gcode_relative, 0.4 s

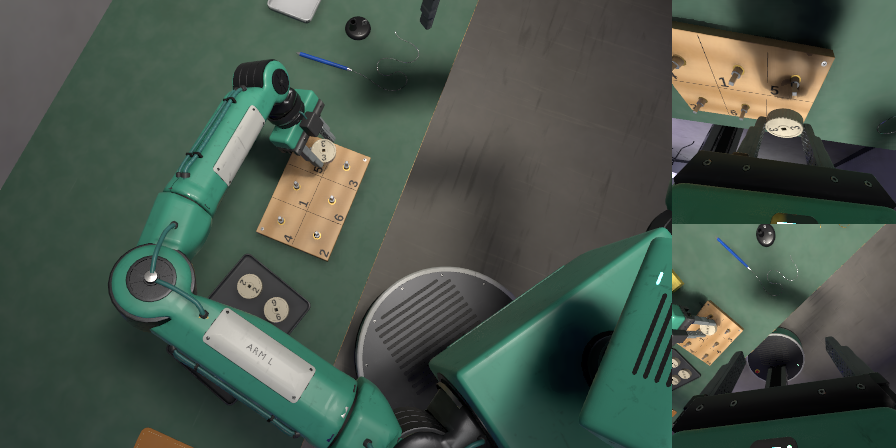R 578 -188 334, 0 0 -100, 0 -100 0, 110. L 575 74 88, -42 -27 -87, 54 -84 0, 49. Camera 264 245 978, 18 -12 -98, -55 -84 0

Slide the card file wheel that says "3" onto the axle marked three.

T1 G91 G1 X0.0 Y0.1 Z0.0
T2 G91 G1 X-8.2 Y-6.9 Z-1.5 A0.0 B0.1 C-0.5 S38.9
